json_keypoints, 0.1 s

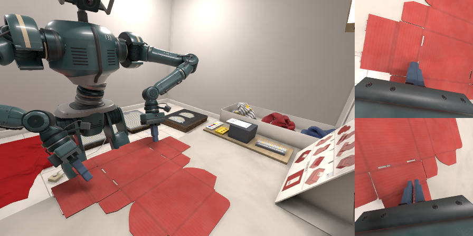R 422 -181 847, 48 33 -81, 87 -6 49, 6. L 367 133 845, 35 -12 -93, 1 -99 13, 0. Base. Camera 889 -302 1223, -63 69 -37, 72 69 7
{"right": {"points": [364.2, -220.5, 944.7, 410.5, -180.1, 840.8, 432.9, -181.7, 853.4]}, "left": {"points": [324.9, 147.4, 956.0, 367.6, 123.0, 846.1, 367.3, 142.8, 843.4]}, "base": [0.0, 0.0, 0.000]}

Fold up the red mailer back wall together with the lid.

{"right": {"points": [404.2, -240.2, 946.9, 440.9, -187.2, 844.1, 473.0, -192.3, 859.1]}, "left": {"points": [332.8, 116.4, 962.1, 358.4, 90.8, 847.3, 358.1, 110.7, 844.6]}, "base": [0.1, 0.0, 0.000]}
